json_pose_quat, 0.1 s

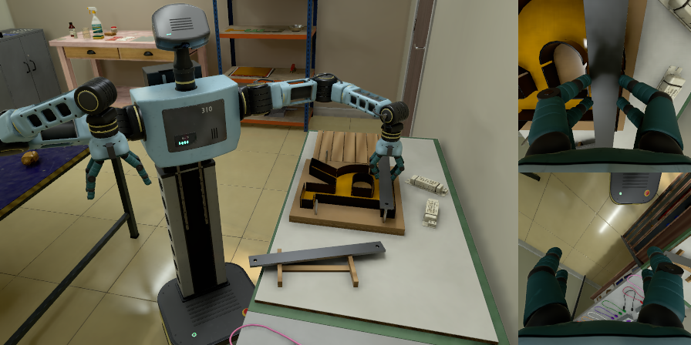R 338 -268 316, 0 0 -100, 0 100 0, 112, tips 19 -66 131, 19 66 131, -19 66 131, -19 -66 131. L 363 573 115, 0 0 -100, 65 76 0, 33, tips 19 25 130, 19 -24 131, -19 -24 131, -19 25 131. Base. Camera 1204 -296 794, -78 37 -50, 44 90 -3
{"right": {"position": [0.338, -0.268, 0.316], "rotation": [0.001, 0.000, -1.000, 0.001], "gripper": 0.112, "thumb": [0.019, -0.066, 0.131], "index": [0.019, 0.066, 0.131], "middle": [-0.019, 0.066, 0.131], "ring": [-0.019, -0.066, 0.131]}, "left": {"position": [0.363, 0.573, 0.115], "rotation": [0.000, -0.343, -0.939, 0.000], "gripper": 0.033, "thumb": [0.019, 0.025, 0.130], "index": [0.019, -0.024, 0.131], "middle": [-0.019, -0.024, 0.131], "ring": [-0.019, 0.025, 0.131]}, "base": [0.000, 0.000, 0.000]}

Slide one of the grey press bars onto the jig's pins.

{"right": {"position": [0.337, -0.269, 0.316], "rotation": [0.002, 0.000, -1.000, 0.000]}, "left": {"position": [0.362, 0.573, 0.112], "gripper": 0.018, "thumb": [0.019, -0.003, 0.118], "index": [0.019, 0.019, 0.105], "middle": [-0.019, 0.018, 0.106], "ring": [-0.019, -0.018, 0.105]}}
